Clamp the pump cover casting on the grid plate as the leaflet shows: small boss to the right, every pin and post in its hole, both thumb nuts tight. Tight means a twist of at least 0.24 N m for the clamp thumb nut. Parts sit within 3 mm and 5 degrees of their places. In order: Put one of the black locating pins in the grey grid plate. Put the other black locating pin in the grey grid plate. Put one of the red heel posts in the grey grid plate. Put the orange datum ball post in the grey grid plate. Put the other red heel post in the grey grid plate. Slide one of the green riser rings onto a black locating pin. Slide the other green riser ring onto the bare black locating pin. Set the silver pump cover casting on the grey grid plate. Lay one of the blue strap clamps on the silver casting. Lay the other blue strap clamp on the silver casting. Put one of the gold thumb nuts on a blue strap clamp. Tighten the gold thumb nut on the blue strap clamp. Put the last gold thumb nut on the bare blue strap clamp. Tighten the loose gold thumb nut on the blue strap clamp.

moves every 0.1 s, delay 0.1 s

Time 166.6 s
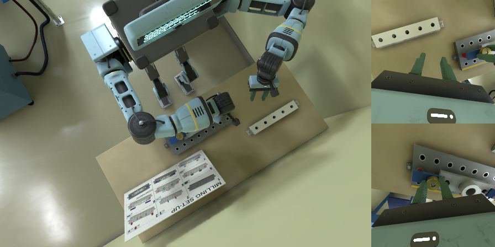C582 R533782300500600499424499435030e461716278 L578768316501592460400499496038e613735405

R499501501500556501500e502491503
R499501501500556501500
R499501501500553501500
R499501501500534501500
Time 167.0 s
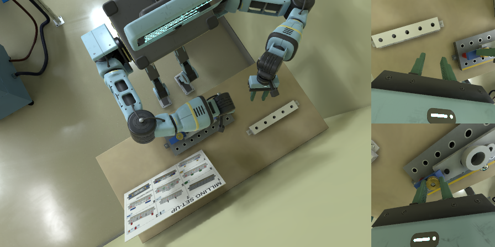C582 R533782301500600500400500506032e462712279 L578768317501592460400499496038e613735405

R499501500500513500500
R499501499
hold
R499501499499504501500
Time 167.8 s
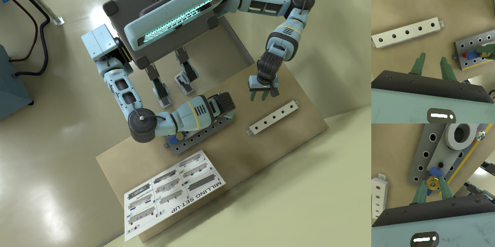C582 R534782300499600500412500547032e462711280 L578768316501592460400499496038e613735405

R499501500500524500500
R498500500500509501500
hold
hold
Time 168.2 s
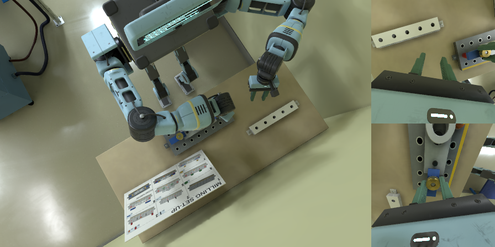C582 R534782300500600499424500565031e462709281 L578768316501592460400499496038e613735405

R499500501500500500512
hold
hold
hold
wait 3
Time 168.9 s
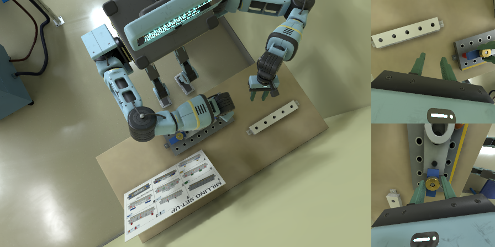C582 R533782300500600499424500565043e462709281 L578768316501592460400499496038e613735405

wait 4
R501500500
hold
hold
hold
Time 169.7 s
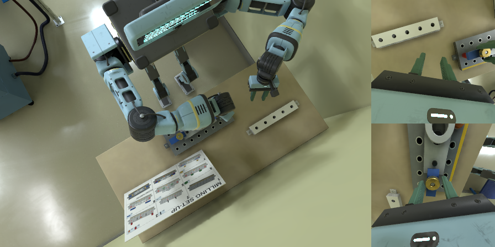C582 R534782300500600499424500565043e462709281 L578768316501592460400499496038e613735405

R500489500500500500517
R498477499500499501500
R491469495500493500500
R484469491500486500500
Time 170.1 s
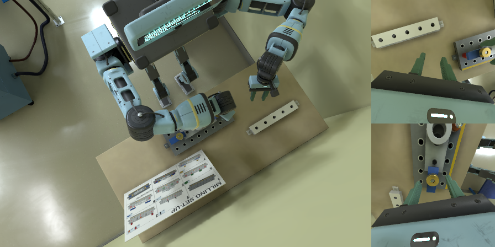C582 R531772299500600499420500559060e459705281 L578768317501592460400499496038e613735405

R481475488500483500500
R480483487500482501500
R479490487500482501500
R479493488500482500500
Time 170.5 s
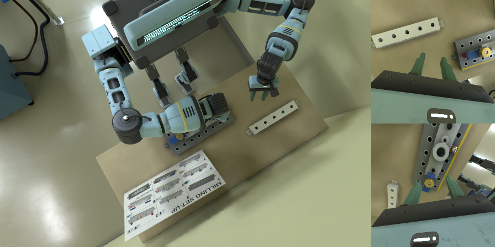C582 R523765294499600499408500539060e450702277 L578768316501592460400499496038e613735405

R479496487500482500500
R480497487500482500500
R480499487500482500500
R480500488500483501500
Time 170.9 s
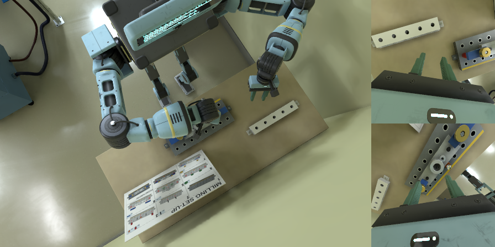C582 R513764288500600499400500509060e440704274 L578768316501592460400499496038e613735405

R483501490500485501500
R487501492500488500500
R491501494500492500500
R495501497500496500500
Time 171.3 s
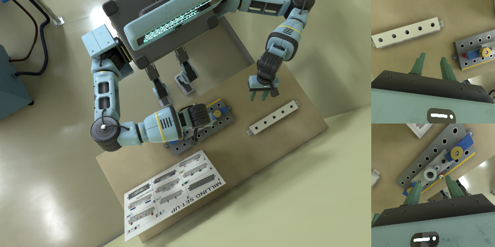C582 R508764286499600499400499494060e434706272 L578768316501592460400499496038e613735405

R498500499500498500500
R499500500
hold
hold
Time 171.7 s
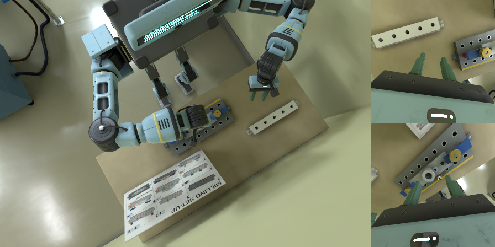C582 R508765285499600499400499492060e433706271 L578768316501592460400499496038e613735405

hold
hold
hold
hold
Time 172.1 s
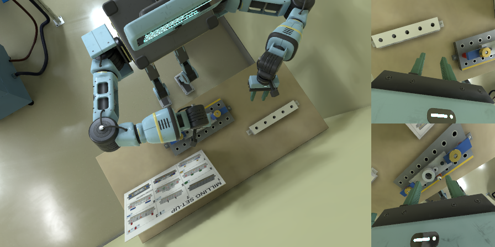C582 R508765285499600499400499492060e433706271 L578768316501592460400499496038e613735405

hold
hold
hold
hold
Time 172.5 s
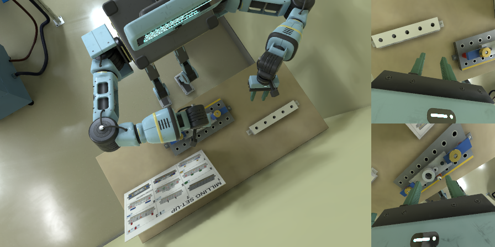C582 R508765285499600499400499492060e433706271 L578768316501592460400499496038e613735405

done
